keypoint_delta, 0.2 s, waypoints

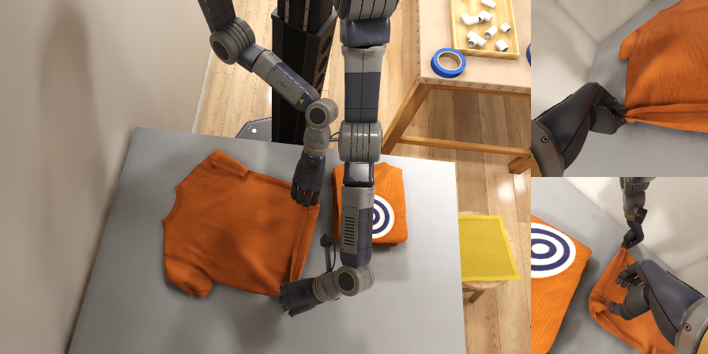R 114 1012 375, -2 99 -10, -20 -10 -97, 38, tips 15 20 124, 21 73 125, 4 73 125, -12 74 122, -27 76 109. L 54 1075 114, -8 100 -2, 97 8 21, 0, tips 14 -38 124, 21 -50 126, 5 -49 126, -13 -47 121, -28 -49 109. Base. Camera 1890, -1 92 39, 100 1 0

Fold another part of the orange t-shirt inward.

R500500500499500496501500504t500500500i500500500r500499500l500500500 L500499500t508456473i496526486m500513493r500500500l500500500 B500500500
